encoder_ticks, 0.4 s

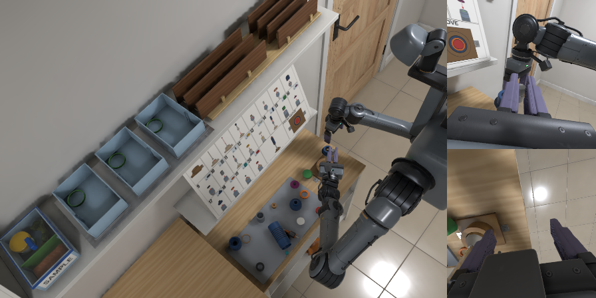R joints 7 -3 -18 95 -2 -102 20, 450 -108 123, 0 0 -100, 0 -100 0, 94. L joints 8 54 -66 115 13 16 -149, 364 43 253, 50 -87 0, -87 -50 0, 14. Torso joints 575. Base. Camera -17 803 1694, 45 -28 -85, -72 -67 -16
2125,2019,1844,3128,2027,886,2274,94,2142,2660,1294,3362,2201,2233,356,14,575,0,0,2048

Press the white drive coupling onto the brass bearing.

2124,2019,1845,3129,2027,885,2274,94,2182,2602,1300,3292,2170,2235,371,0,575,0,0,2048
